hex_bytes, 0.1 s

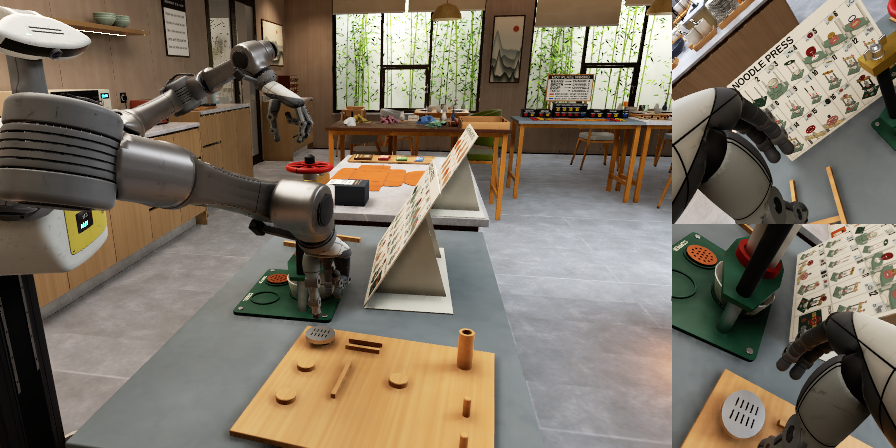R -24 392 821, 0 100 1, 37 -1 93, 69, tips 12 9 134, 26 93 136, 7 94 135, -11 43 71. L -129 160 1338, 0 100 0, -98 0 21, 49, tips 13 -18 134, 25 -83 136, 7 -84 135, -11 -43 71. Base. Camera 492, 0 29 96, 100 1 0

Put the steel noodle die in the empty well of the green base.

7FB80E81B80080080055E800800800800800800800800800800800800800800800800800800888800800800800800800800800800800800800800800800
